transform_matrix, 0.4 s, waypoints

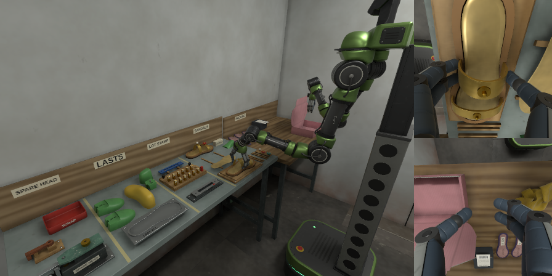R 430 -476 1071, 0 0 -100, -7 100 0, 32, tips 0 -25 145, 12 24 147, -12 24 147. L 530 364 872, 5 0 -100, 100 1 5, 64, tips 0 40 144, 12 -42 146, -12 -41 146. Base. Camera -136 1294 1504, 66 -65 -37, -71 -71 -2
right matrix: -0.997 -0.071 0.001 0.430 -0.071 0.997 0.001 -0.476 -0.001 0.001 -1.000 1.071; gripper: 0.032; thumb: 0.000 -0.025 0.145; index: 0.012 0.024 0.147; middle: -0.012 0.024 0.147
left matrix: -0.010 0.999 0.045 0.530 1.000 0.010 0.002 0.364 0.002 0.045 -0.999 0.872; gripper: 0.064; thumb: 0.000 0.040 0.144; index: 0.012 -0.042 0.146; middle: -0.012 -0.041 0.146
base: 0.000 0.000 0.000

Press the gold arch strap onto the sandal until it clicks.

right matrix: -0.998 -0.062 0.003 0.429 -0.062 0.998 0.000 -0.476 -0.003 0.000 -1.000 1.071; index: 0.012 0.024 0.146; middle: -0.012 0.025 0.147
left matrix: -0.018 0.998 0.053 0.529 1.000 0.018 0.002 0.364 0.001 0.053 -0.999 0.870; gripper: 0.079; thumb: 0.000 0.051 0.144; index: 0.012 -0.050 0.146; middle: -0.012 -0.050 0.146
